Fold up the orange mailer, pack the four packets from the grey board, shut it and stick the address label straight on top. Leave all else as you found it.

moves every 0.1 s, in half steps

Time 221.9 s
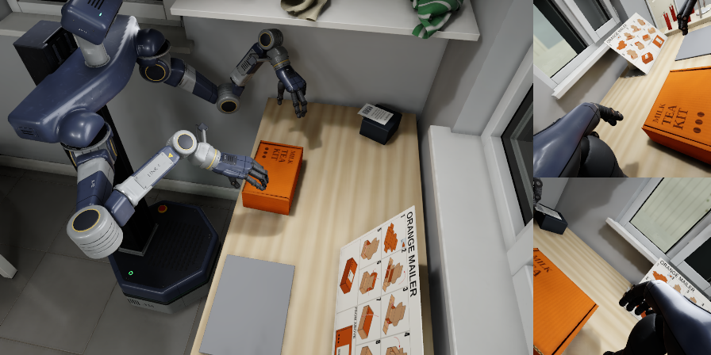C550 R483721431531595499595469499068t515505625i521588626m504589625r487589622l472591609e401682366 L516720517505598481438518577096t515510623i524396625m506395625r490460566l479461560e457737551

R482506424502476498500t500499500m500501500e384518473 L538504524498484494500t500494502
R482504420502474498500t500498500m500502500l500501499 L540504526498484492500t500490502i500504501m500503500r500500499l500500499
R482504420500474498500r500501500 L542506528500484492500t500497500i500503500m500504500r500500501l501500500
R484504422500476496500i500501500r500501500l500503499 L544508528500484494500t500498500i500505500m500505500r500500501
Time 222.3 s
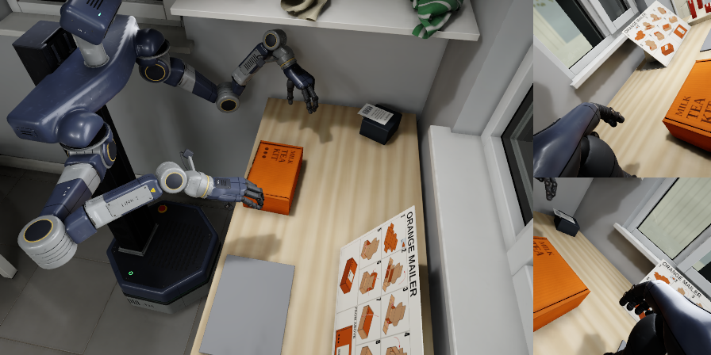C550 R479722413532595506593468517071t515504625i521590626m504590625r487590622l473589609e376685362 L526722523512598481430522568088t515503625i524401626m506399625r490460566l479461559e456737553

R484504422500476496500 L542508526498484494500t500500499m500505500r500500501
R484504422500476498500 L540506526498484494500t500497500i500504500m500505500
R488502446500482498500 L540506526498484494500i500504500m500505500
R494500482500490498500 L542506526498482492500t500496500i500504500m500505500
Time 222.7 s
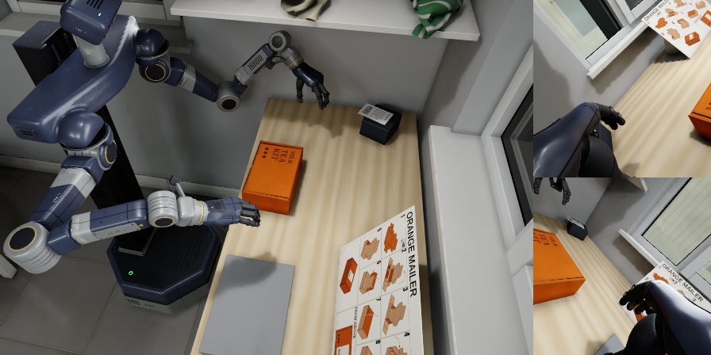C550 R477723399533594511589465530072t515503625i521590626m504590625r487591622l473593608e364693363 L536723528518597481423526559080t515501625i524407626m506405625r490460566l479461559e457736554

L542506528498482492500t500496500i500504500m500505500
R498498504 L542506528500484494500i500504500m500505500
L540506528500484494500t500497500i500504500m500505500
L540506526498484492500t500497500i500504500m500505500
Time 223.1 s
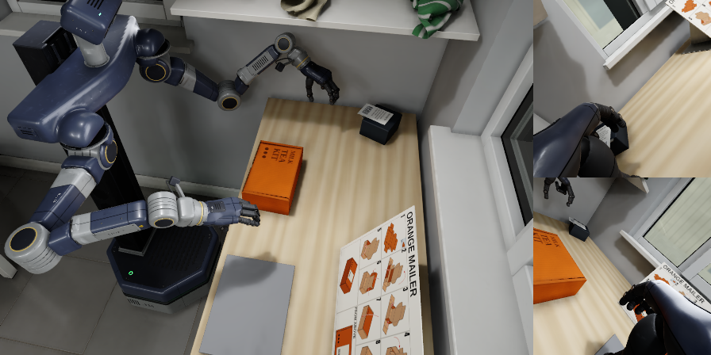C550 R477723400533594511589466530072t515503625i521590626m504590625r487591622l473593608e363694363 L546725534525595483418530548071t515497625i524411626m506411625r490460566l479461559e457736554

L540506526498484492500t500497500i500504500m500505500
L540506524500484494500t500497500i500504500m500505500
L542506524500484494500t500497500i500504500m500505500
L542506526498484492500t500495500i500505500m500505500
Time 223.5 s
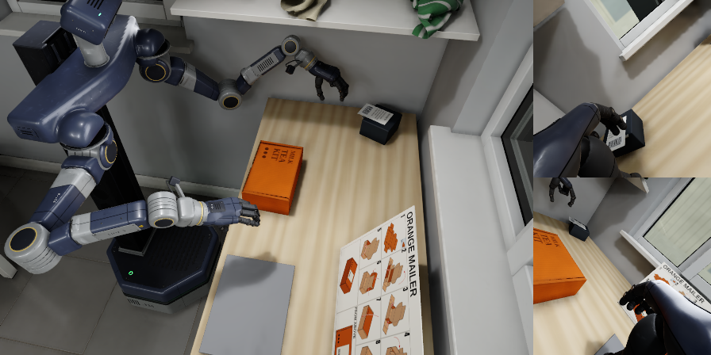C550 R477723400533594511589466530072t515503625i521590626m504590625r487591622l473593608e363694363 L557727540531594486414534538062t515493625i524416626m506417625r490460566l479461559e458734554

L540506526498484492500t500497500i500505500m500504500
L540506526498484492500t500495500i500505500m500505500
L542506526500484494500i500505500m500504500
L542504524500484494500t500495500i500505500m500505500
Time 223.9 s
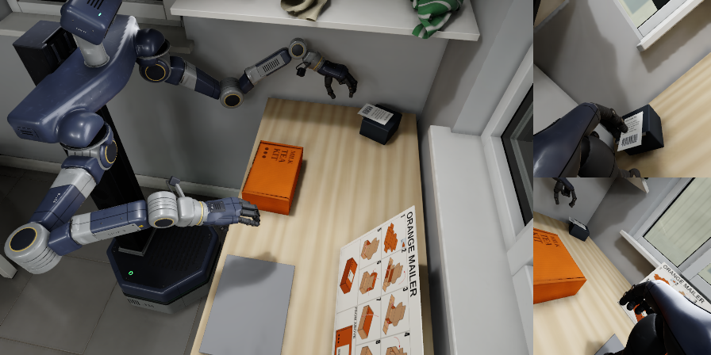C550 R477723400533594511589466530072t515503625i521590626m504590625r487591622l473593608e363694363 L567728545537592489412538527051t515488625i524422626m506422625r490460566l479461559e460732554

L540504524498484492500i500504500m500504500
L540506526498484492500t500496500i500503500
L528504518500488496500t500496500
L508500506500494498500t500495500
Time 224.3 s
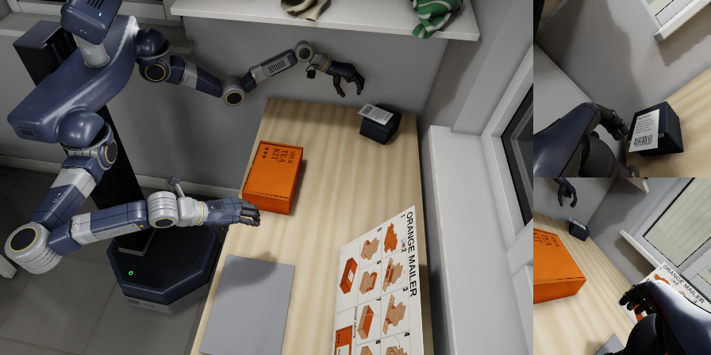C550 R477723400533594511589466530072t515503625i521590626m504590625r487591622l473593608e363694363 L574730550541591492411542518043t515484625i524426626m506426625r490460566l479461559e462729553

L498498502t500495499i500503499m500503499r500500499
Lt500498500i500500499m500500499
Lt500499500i500499500m500499500
hold
Lm500500501
R500498502
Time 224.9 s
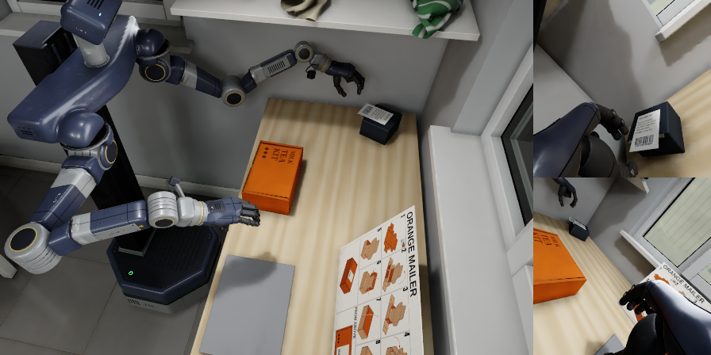C550 R477723400533594511589466530072t515503625i521590626m504590625r487591622l473593608e363694363 L574730550541591492411542517040t515480625i524425625m506425625r490460566l479461559e462730553

L500500502
hold
L498498500
hold
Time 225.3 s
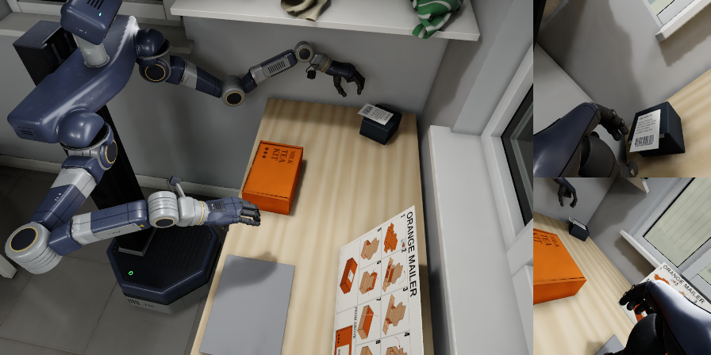C550 R477723400533594511589466530072t515503625i521590626m504590625r487591622l473593608e364694363 L574730550541591492411542517040t515480625i524425625m506426626r490460566l479461559e462729553

L500504500500500496500t500498500i500501500m500501500
L506522500498502484500t500494499i500503500m500503499r500500499l500500499
L510540498494502474500t500499500i500501500m500501500r500500501l499500500
L512546500494502470500t500495499i500503500m500503499r500500499l500500499
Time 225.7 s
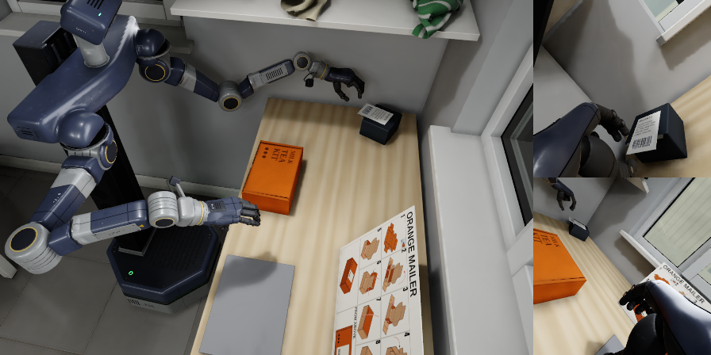C550 R477723400533594511589466530072t515503625i521590626m504590625r487591622l473593608e364694363 L577736549553584489418554517035t515477624i524427625m506428625r490460566l478461559e459735552

L514544500494502470500t500501500i500501500m501500500r500500501l500500501
L520544498494502472500t500496499i500503499m500502499r500500499l501500500
L526542496494500476500t500501500i500501500m500500501r500500501l500500501
L530532496496498484500
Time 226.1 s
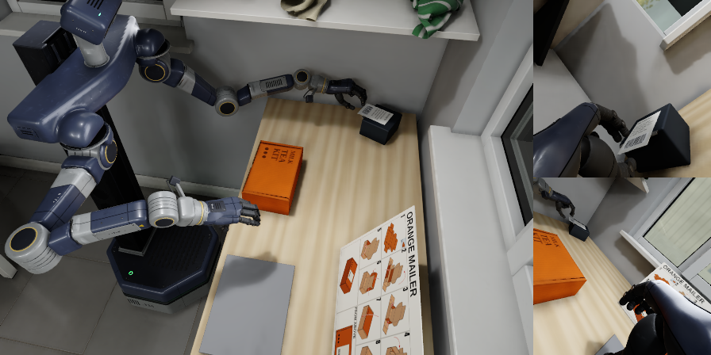C550 R477723400533594511589466530072t515503625i521590626m504590625r487591622l473593608e364694363 L583745548568572485430570515031t515475624i524430625m506429625r490460566l479461559e455740550

L530520494498500490500t500502501
L532508492
L528500494
L514496496
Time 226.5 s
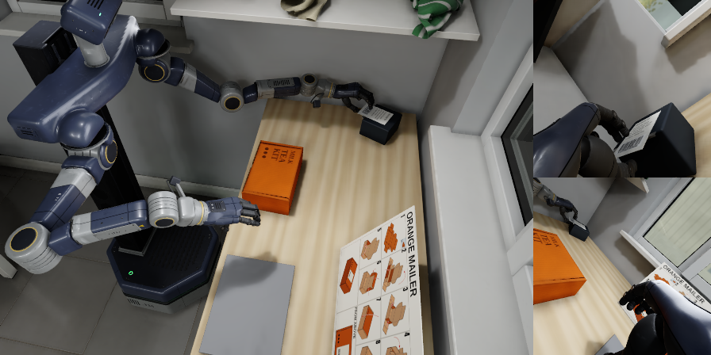C550 R477723400533594511589466530072t515503625i521590626m504590625r487591622l473593608e364694363 L590747547570570484432572515033t515477625i524429625m506429626r490460566l478461560e460733549

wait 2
Lt500498500m500502499
Lt500493499i500503500m500504499r500500499l501500499
Lt500495500i500505500m500505500r500500499l501500500
L498496500t500499500i500502500m500501500r499500500
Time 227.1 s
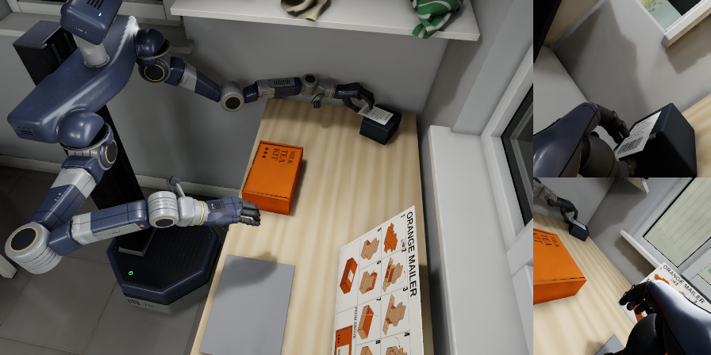C550 R477723400533594511589466530072t515503625i521590626m504590625r487591622l473593608e364694363 L590747547570570485432572515025t515472624i524432625m506432625r490460566l479461559e461732549

Lt500496499i500502499m500502499r500500499
Lt500500499i500501500m500501500r500500501
Lt500495499i500503500m500504500r500500499l500500499
Lt500498501i500503501r500500501l499500500
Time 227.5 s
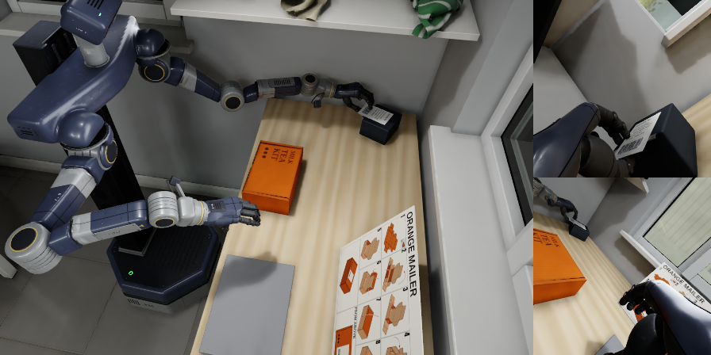C550 R477723400533594511589466530072t515503625i521590626m504590625r487591622l473593608e364694363 L590746547570570485432572515022t515471623i524434625m506434625r490460566l479461560e461732549

Lt500499501i500503500m500503500l500500501
L496496502t500499500r500500501l501500500
Lt500501500i500502500l501500500
Lt500499500i500501500
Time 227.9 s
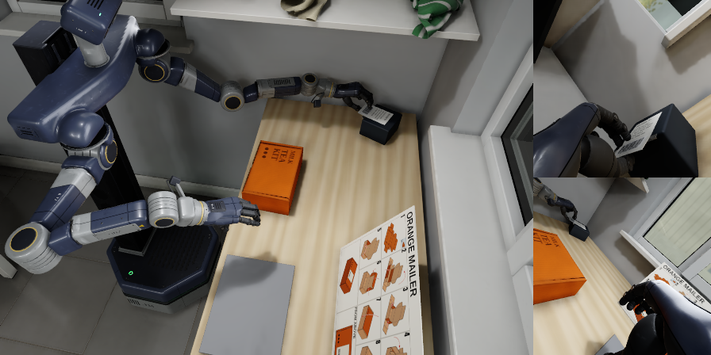C550 R477723400533594511589466530072t515503625i521590626m504590625r487591622l473593608e364694363 L590746547570570485432572515017t515469624i524437625m506437625r490460566l479461560e461732549

Lt500494499i500503499m500503499r500500498l500500499
Lt501488497i499505498m500505498r500500497l500500497
Lt500498500i500502500m500502500r500500499l500499500
Lt500499500i500501500l500500501
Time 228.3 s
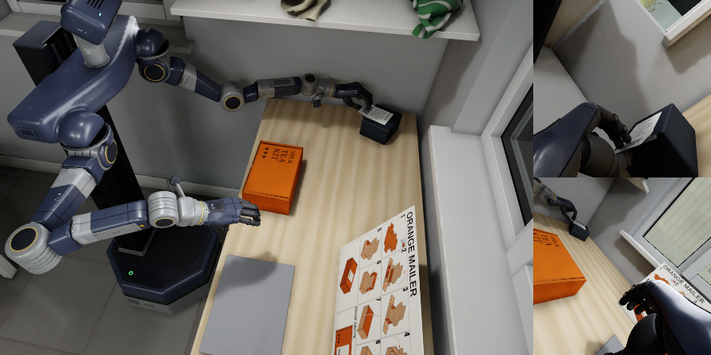C550 R477723400533594511589466530072t515503625i521590626m504590625r487591622l473593608e364694363 L590746547570570485432572515005t516461622i523441624m506441624r490460564l479461558e461732549

Lt499506502i501497501m500498501r500500502
Lt500501500i500499500m500501500r500500501
Lt500502501i500499501m500500501
Lt500499500m500500501
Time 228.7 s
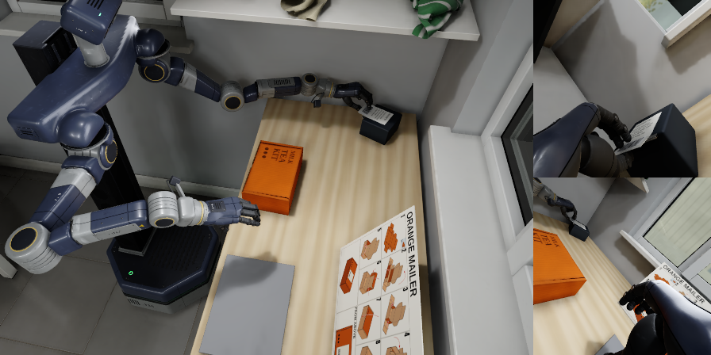C550 R477723400533594511589466530072t515503625i521590626m504590625r487591622l473593608e364694363 L590746547570570485432572515010t515465624i524439625m506440625r490460566l479461559e461732549

L496496500t500495499i500502499m500502499r500500499l500500499
Lt500498501i500504500m500503500r500500501l501500500
Lt500497499i500503499m500503499r500500499
Lt501493498i499504499m500504499r500499498l500499498
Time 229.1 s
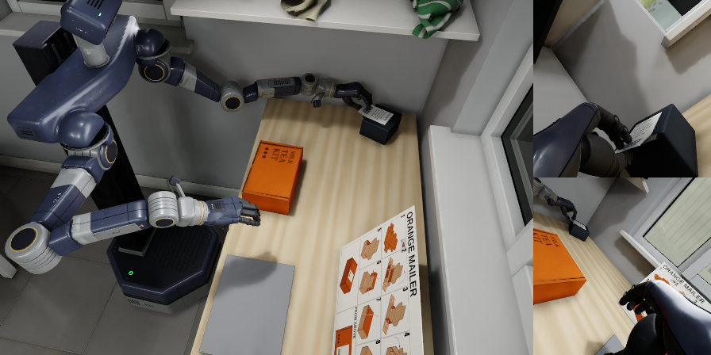C550 R477723400533594511589466530072t515503625i521590626m504590625r487591622l473593608e364694363 L590746547570570485432572515006t515463624i524442625m506442625r490460566l479461559e461733549

Lt501488495i499506498m499506497r500500497l500500497
Lt501491497i499504499r500500497
Lr500500497l501499498
L498500502t501493498i500503499m500508497r500500497l501499498
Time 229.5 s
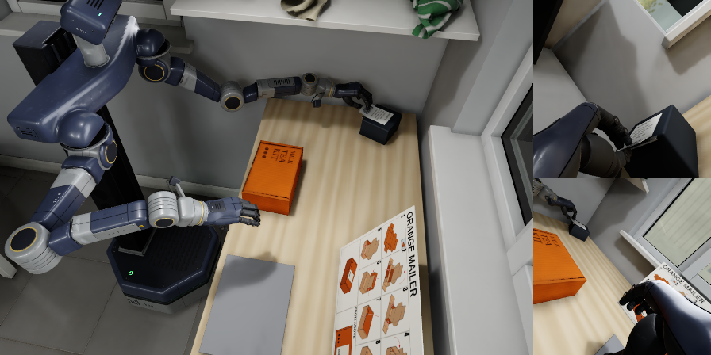C550 R477723400533594511589466530072t515503625i521590626m504590625r487591622l473593608e364694363 L590746547570569485432572515000t515458622i523445624m506442625r490460562l479461556e461732549

Lr500500497l501499498
Lr500500497l500500498
Lt501492497i499504499m499508496l500500498
Lr500499497l500500498
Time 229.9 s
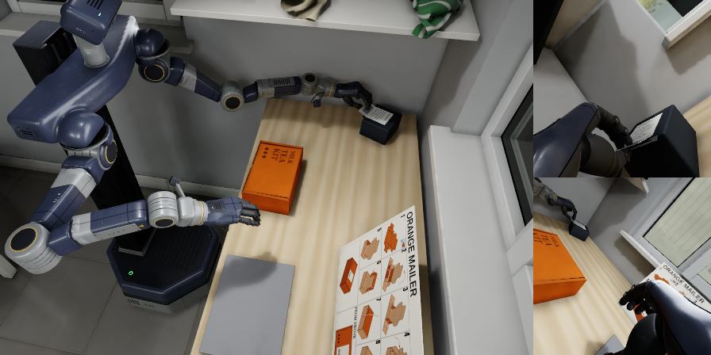C550 R477723400533594511589466530072t515503625i521590626m504590625r487591622l473593608e364694363 L590745547570569485432572515000t516458623i523445624m506442625r490460559l479460553e461732549

Ll500499498
hold
L498492502r499499499l500499499
L498480502l500499499
L496468502500498500500r499499499
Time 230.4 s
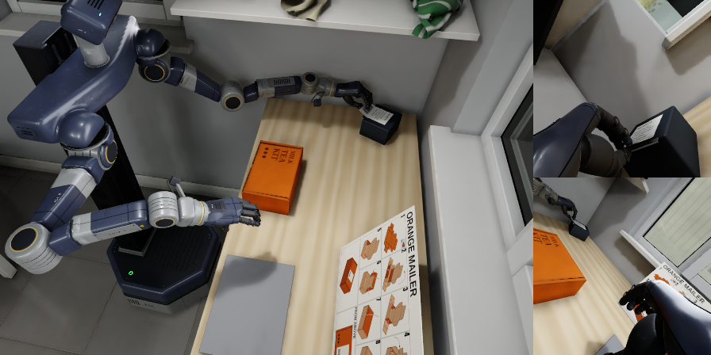C550 R477723400532594511589466530072t515503625i521590626m504590625r487591622l473593608e364694363 L590744547570570485432572515000t515458623i523446624m506443625r490458557l478458551e461732549

L494458502500498498500m500507497r500498499
L492452502i499504498m500505498
L492446502498500496500m500503499
L484438504498500494500i499505498
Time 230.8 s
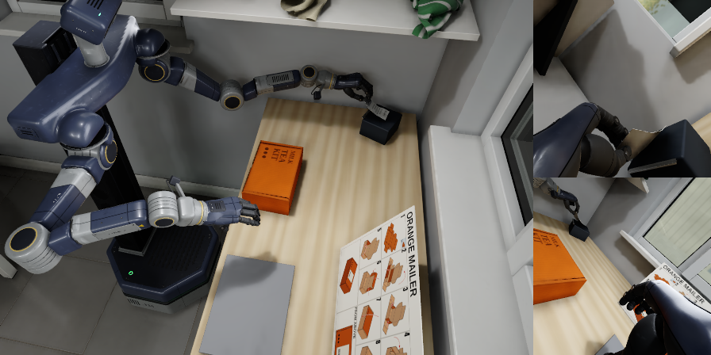C550 R477723400533594511589466530072t515503625i521590626m504590625r487591622l473593608e364694363 L589734547572568485433573514000t516457622i523446624m506446624r490457556l478458551e461732550

L474436506500500494500m500503499
L462430508500500494500t500493498
L452428508498502494500
L464450508
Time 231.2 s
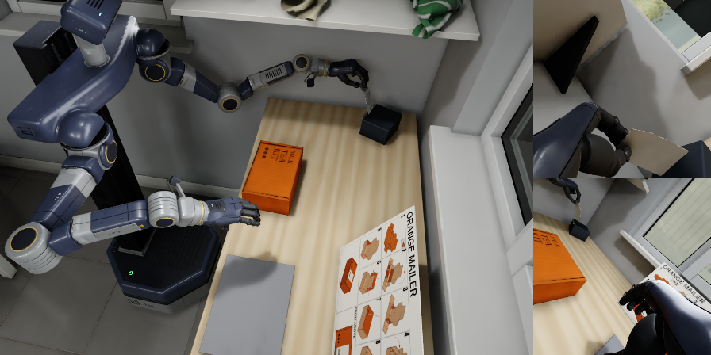C550 R477723400532594511589466530072t515503625i521590626m504590625r487591622l473593608e364694363 L582719548575565484437576514000t516457623i523446624m506446624r490457556l478458551e457736552

L484480504
hold
L500498500
L498498500
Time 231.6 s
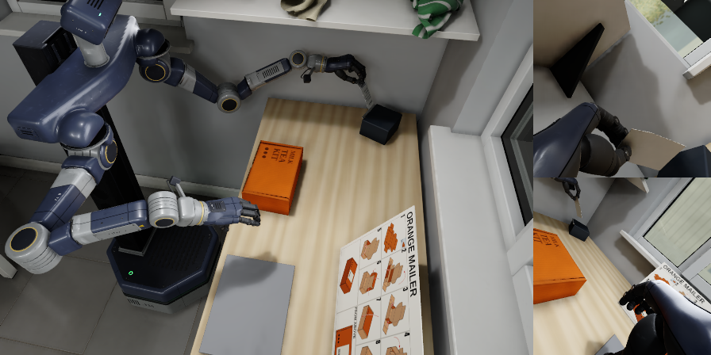C550 R477723400532594511589466530072t515503625i521590626m504590625r487591622l473593608e364694363 L580717549575565484437576514000t516457623i523446624m506446624r490457556l478458551e457737552

L476498476502498498500
L448496442506496498500
L432496422508494498500
L428496420508494498500
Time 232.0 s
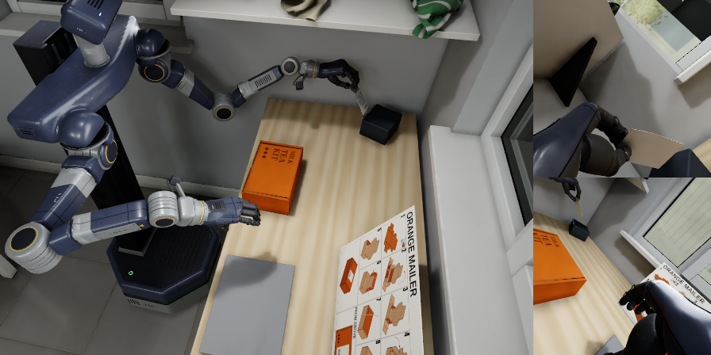C550 R477723400532594511589466530072t515503625i521590626m504590625r487591622l473593608e364694363 L571716538576564488437577515000t516457623i523446624m506446624r490457556l478458551e451745546

L428498422506494500500
L430498424506494500500
L430498424508494498500t499493497i499506498
L430496422508494498500
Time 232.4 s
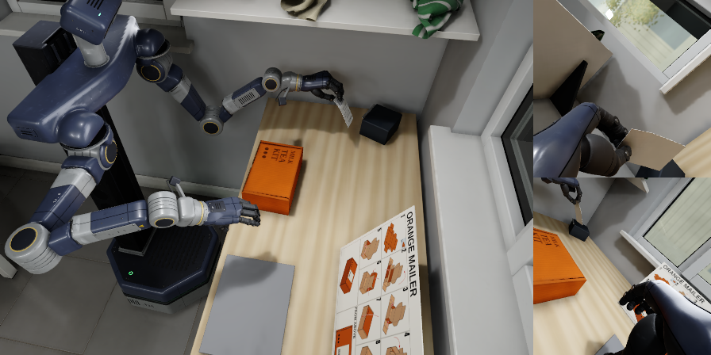C550 R477723400532594511589466530072t515503625i521590626m504590625r487591622l473593608e364694363 L555716521577564496438577516000t516457623i523446624m506446624r490457556l478458551e440753535

L430496422508494500500
L428498422508494500500
L428498422508494498500
L430498422508494498500
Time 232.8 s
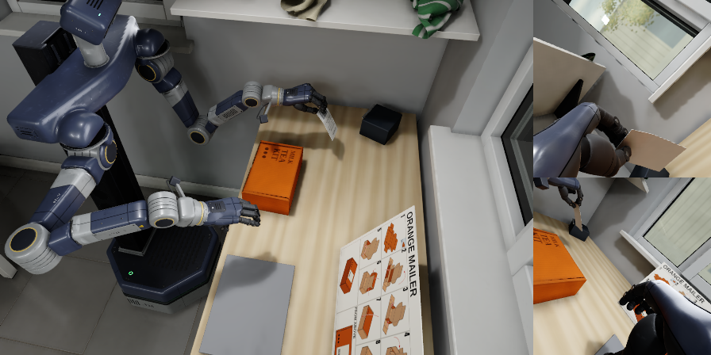C550 R477723400532594511589466530072t515503625i521590626m504590625r487591622l473593608e364694363 L539715504578563503438576518000t515457623i523446624m506446624r490457556l478458551e431757527

L430498424508494500500
L430498424508494500500
L432498424508494500500
L432496424508494498500
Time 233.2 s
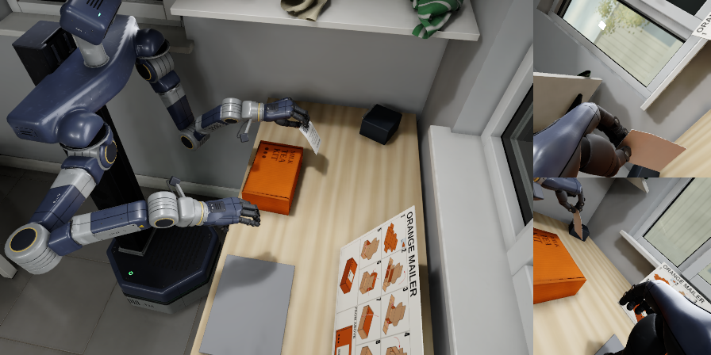C550 R477723400532594511589466530072t515503625i521590626m504590625r487591622l473593608e364694363 L523715486578562510438576519000t515457623i523446624m506446624r490457556l478458551e425759522

L430496424508494498500
L430498424508494500500
L430498424508494500500
L432500424508494498500
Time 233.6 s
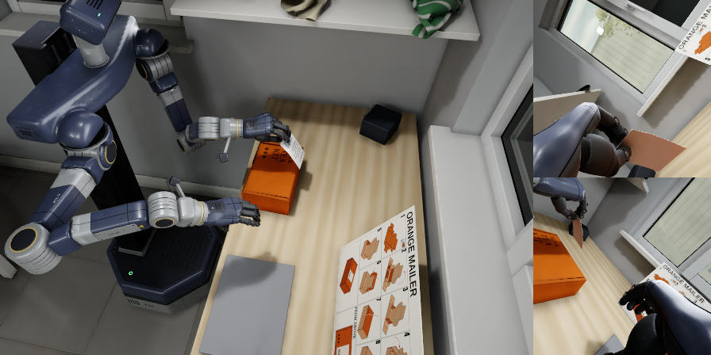C550 R477723400533594511589466530072t515503625i521590626m504590625r487591622l473593608e364694363 L508714469578560518438575521000t515457623i523446624m506446624r490457556l478458551e422757515

L444516450
L462540484502498500500
L482538502
L494516504
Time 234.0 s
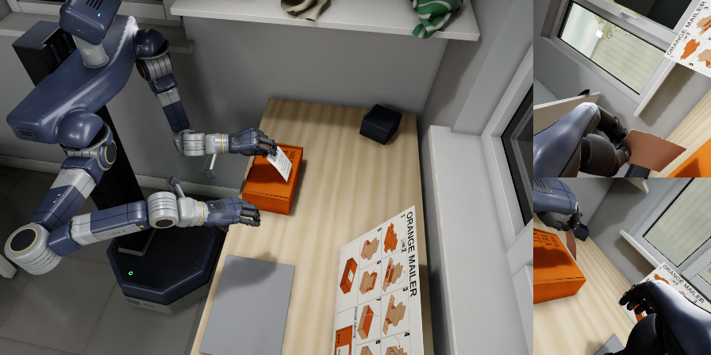C550 R477723400533594511589466530072t515503625i521590626m504590625r487591622l473593608e364694363 L499720462578559521438575522000t515457623i523446624m506446624r490457556l478458551e419758515

hold
L500500502
hold
L500508504496500500500
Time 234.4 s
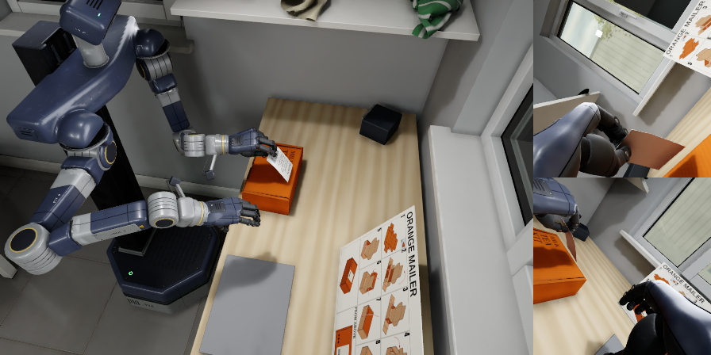C550 R477723400533594511589466530072t515503625i521590626m504590625r487591622l473593608e364694363 L499721462578559521438575522000t515457623i523446624m506446624r490457556l478458551e419759515

L500522504492498498500i499506497m500503499
L496528506492498498500
L486528506
L480528506
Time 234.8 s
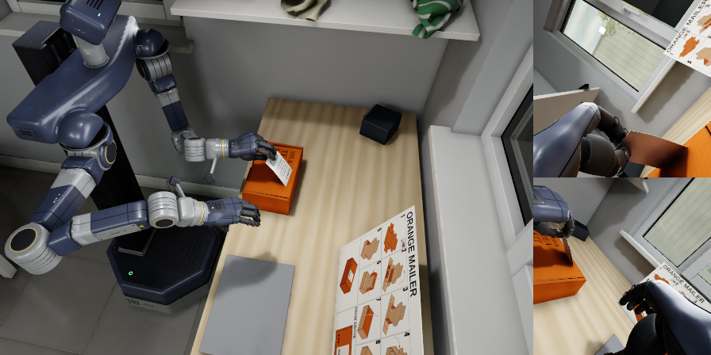C550 R477723400533594511589466530072t515503625i521590626m504590625r487591622l473593608e364694363 L498727463579559519438577518000t515457623i523447624m506445625r490457556l478458551e416760519

L476526508
L476528508
L478528506
L480528506
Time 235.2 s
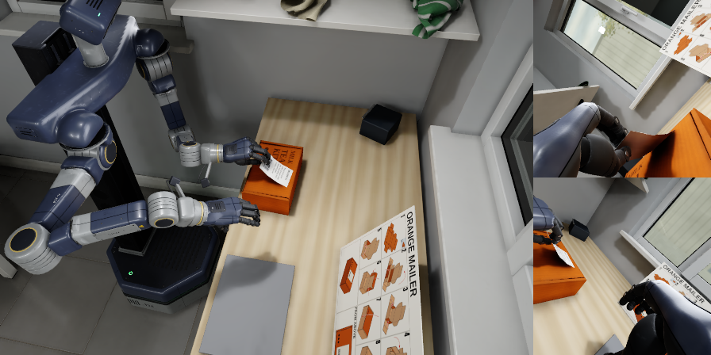C550 R477723400533594511589466530072t515503625i521590626m504590625r487591622l473593608e364694363 L493733464579559519438577518000t515457623i523447624m506445625r490457556l478458551e412762524

L482530506
L484532506
L486532504
L492522504
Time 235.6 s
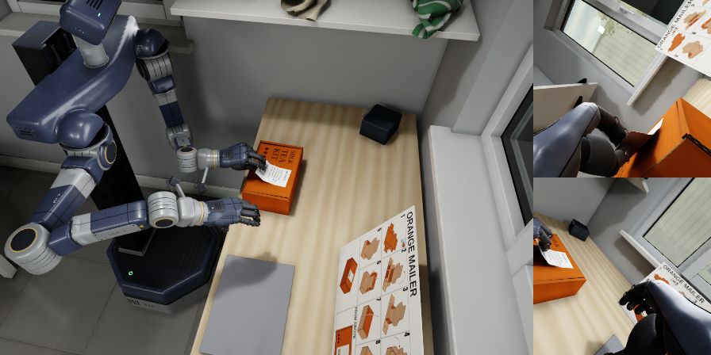C550 R477723400533594511589466530072t515503625i521590626m504590625r487591622l473593608e364694363 L490740465579559519438577518000t515457623i523447624m506445625r490457556l478458551e409764528

L496508502
hold
hold
L498498500500498500500
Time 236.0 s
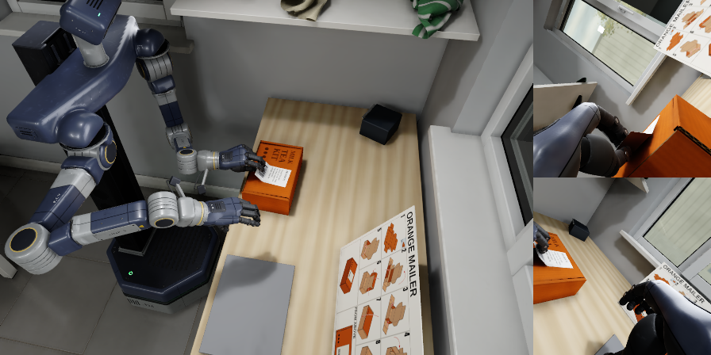C550 R477723400533594511589466530072t515503625i521590626m504590625r487591622l473593608e364694363 L490741465579559519438577518000t515457623i523447624m506445625r490457556l478458551e409764528

L498498496500494500500
L496498494500492500500
L496498494500494500500
L496498498500496500500
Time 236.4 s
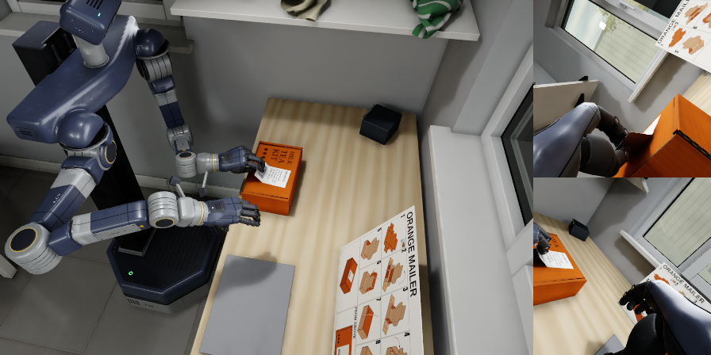C550 R477723400533594511589466530072t515503625i521590626m504590625r487591622l473593608e364694363 L489741464578559523437577515000t515457623i523447624m506445625r490457556l478458551e410763525

hold
hold
hold
L500496502
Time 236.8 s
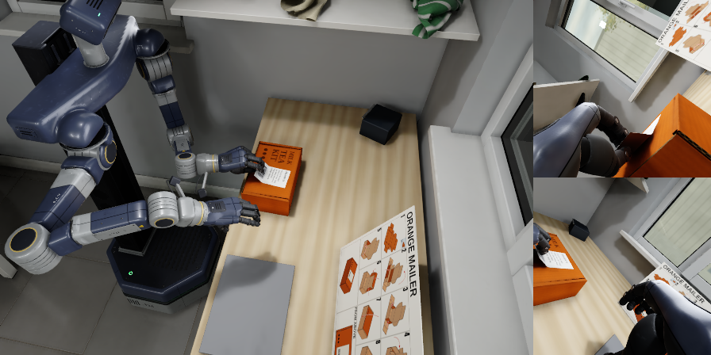C550 R477723400533594511589466530072t515503625i521590626m504590625r487591622l473593608e364694363 L489741464577559523437577514000t515457623i523447624m506445625r490457556l478458551e411763525

L500494502
L500494502
L500494502
L500492502
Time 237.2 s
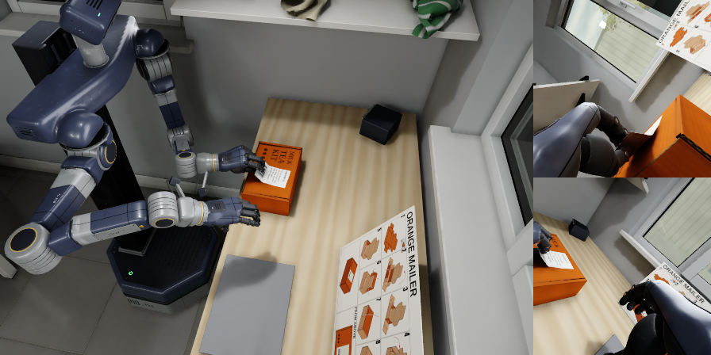C550 R477723400533594511589466530072t515503625i521590626m504590625r487591622l473593608e364694363 L489740464577559523437577514000t515457623i523447624m506445625r490457556l478458551e411763525

L500492502
hold
hold
hold
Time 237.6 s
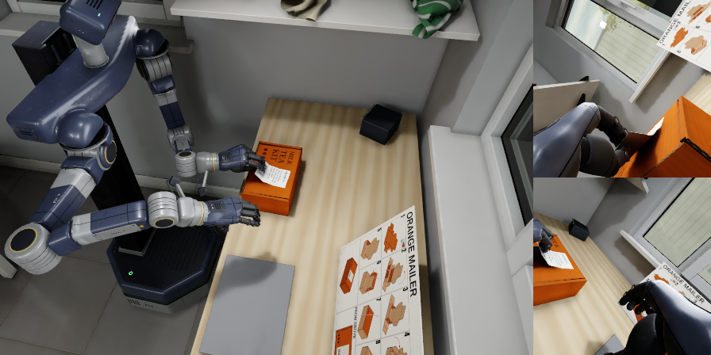C550 R477723400533594511589466530072t515503625i521590626m504590625r487591622l473593608e364694363 L490739464577559523437577514000t515457623i523447624m506445625r490457556l478458551e411763524

L498506502500508502500t502484493i498510496m499508496r500500501
L496512500502514506500
L498504500502510514500t501495498i500503499m500503499r500501500
L502496498504502520500t500501500i501499500m500499500r500500499
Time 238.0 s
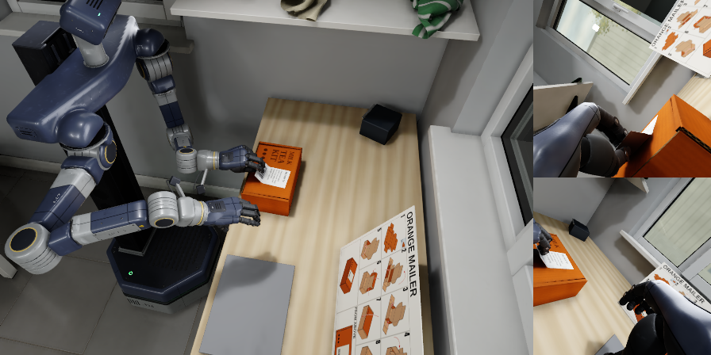C550 R477723400533594511589466530072t515503625i521590626m504590625r487591622l473593608e364694363 L490741463575563519434573519000t515457622i522447624m506446624r490457557l478458551e410763526

L504492498504500524500t500503500i500498500m500497500
L506492498504502528500t500501500i500500499m500499500
L506494500502502530500t500501500i500499500m500498500
L506496502500502534500t501504500i500496500m500496500
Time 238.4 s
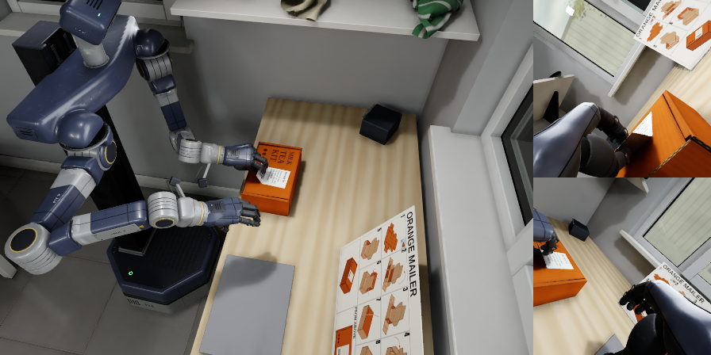C550 R477723400533594511589466530072t515503625i521590626m504590625r487591622l473593608e364694363 L491741463561577521421557522000t514460623i523446623m506444625r490457556l478458551e415761519

L506496502500502536500t501507501i500494501m500494500r500500503l500502504
L508498502500504534500t501509501i501494501r500501504l500501503
L508500502500504534500t501511502i501494502m500495501r500504505l501502506
L508502502500502536500t501511501i501494501m500496501r500502505
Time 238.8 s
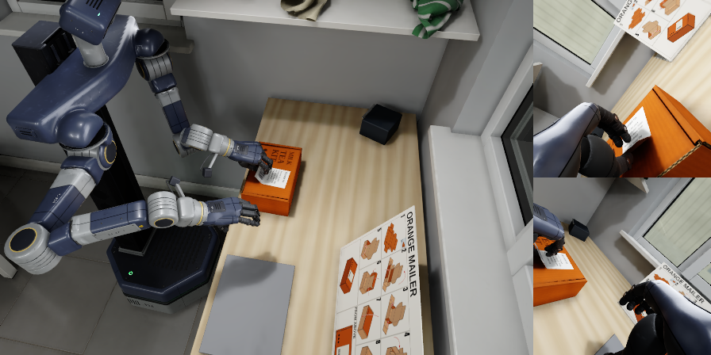C550 R477723400533594511589466530072t515503625i521590626m504590625r487591622l473593608e364694363 L491741463538590520409533524015t515468624i523439625m506438625r490458560l478460554e421756510

L510502502500502536500t501509501r500500504l500500503
L510500502500502534500t501506500m500498500r500499503l500500502
L508500504496502534500r500500502l500500502
L506504504492500534500t500501500r500500502
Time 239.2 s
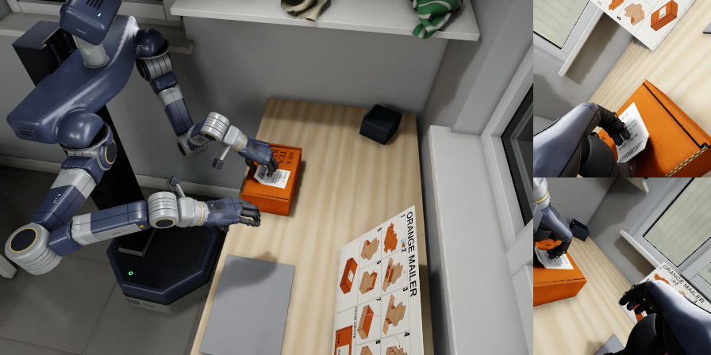C550 R477723400533594511589466530072t515503625i521590626m504590625r487591622l473593608e364694363 L493742462512597519404507526027t516477624i524435625m506435625r490459564l478460558e428749502

L504506506490498532500t499499500r500500502
L504506506488498530500t499500500i500497500m500497500r500500501l500501501
L502504506490498522500t498499500
L498504506494500512500t498501500i500494500m500495500
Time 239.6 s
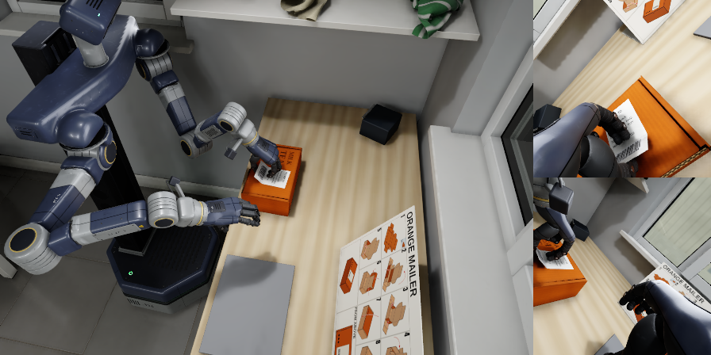C550 R477723400533594511589466530072t515503625i521590626m504590625r487591622l473593608e364694363 L493743462491599511404488525029t517478624i523434625m506433625r490459566l478461560e432744499

L494504506496500504500i500493501
L492504506t497505500i500490501m500495500
L492502506498500500500t498504500i501490501
L492504504498498500500t500503500i501489501m500496500
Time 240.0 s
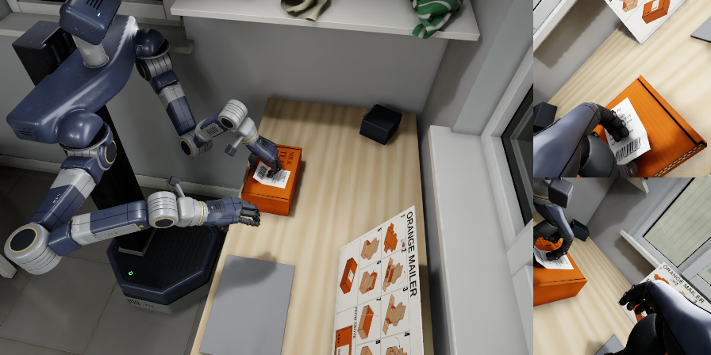C550 R477723400533594511589466530072t515503625i521590626m504590625r487591622l473593608e364694363 L491742463489599508404487525037t514481624i523429625m506427625r490459566l478461560e432745499

L494504504498498500500t500502500i501489501m500497500
L494504504498500500500t501503500i500488500m500496500
L494504504498500498500t500504500i500487500m500496500
L492504504i500488500
